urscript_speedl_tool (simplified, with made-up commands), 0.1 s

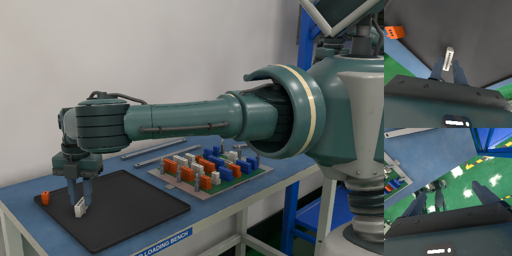R 476 212 1255, 0 100 0, 90 0 43, 110. L -276 441 831, 0 100 0, 99 0 -11, 25. Base. Camera 483, 0 29 96, 100 -1 0

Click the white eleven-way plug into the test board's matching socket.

right: speedl(in_tool([0.000, 0.000, 0.000, 0.00, 0.00, 0.00]), a=5)
right: rq_move(0)
left: speedl(in_tool([0.003, 0.003, 0.015, 0.00, 0.00, 0.00]), a=5)
left: rq_move(255)
set_base([0.000, 0.000, 0.00])
